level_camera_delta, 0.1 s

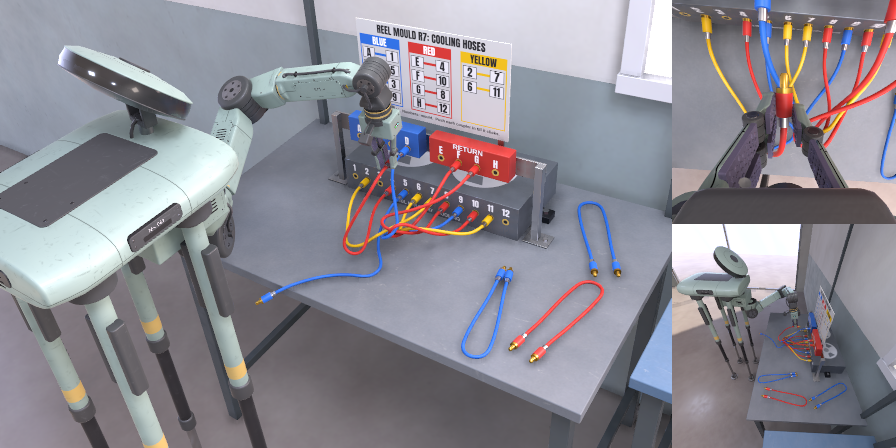R 21 966 1523, 9 98 16, 85 1 -53, 16. Base. Camera 1210, -7 60 80, 99 11 0

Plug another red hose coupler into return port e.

R558504507500508499484
